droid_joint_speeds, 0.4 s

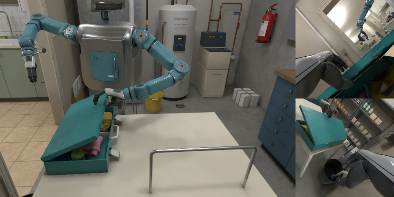R joints 45 109 -57 133 98 -33 -10, 334 -359 1043, 0 1 -100, 82 57 1, 34, tips 15 23 124, 21 71 125, 4 71 126. L joints 33 58 -50 107 139 -29 -86, 434 129 993, 23 -63 -74, -26 70 -67, 38, tips 15 -21 125, 21 -74 125, 4 -74 125. Torso joints 367. Base. Camera 1232 596 1477, -86 -23 -45, -27 96 1

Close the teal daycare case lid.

[-0.01, -0.01, -0.01, 0.00, -0.02, 0.01, 0.01, 0.65, 0.000, 0.000, 0.000, 0.000, 0.000, 0.000, 0.000, 0.000, 0.000, -0.49, -0.24, 0.45, -0.29, 0.16, -0.34, -0.46, 0.62, 0.000, 0.000, 0.000, 0.000, 0.000, 0.000, 0.000, 0.000, 0.000, 0.004, 0.000, 0.000, 0.000]
